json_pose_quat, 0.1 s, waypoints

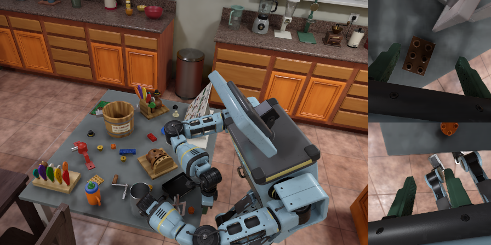R 300 27 124, 1 -1 -100, -27 -96 0, 43. L 493 1 21, -32 -13 -94, -38 93 0, 82. Base. Camera 620 692 1202, -21 -75 -63, -97 22 7
{"right": {"position": [0.300, 0.027, 0.124], "rotation": [0.003, 0.991, -0.134, 0.006], "gripper": 0.043}, "left": {"position": [0.493, 0.001, 0.021], "rotation": [0.170, 0.190, -0.966, 0.034], "gripper": 0.082}, "base": [0.000, 0.000, 0.000]}

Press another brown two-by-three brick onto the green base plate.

{"right": {"position": [0.299, 0.027, 0.125], "rotation": [0.001, 0.991, -0.134, 0.009]}, "left": {"position": [0.492, 0.001, 0.022], "rotation": [0.168, 0.185, -0.968, 0.034], "gripper": 0.044}}
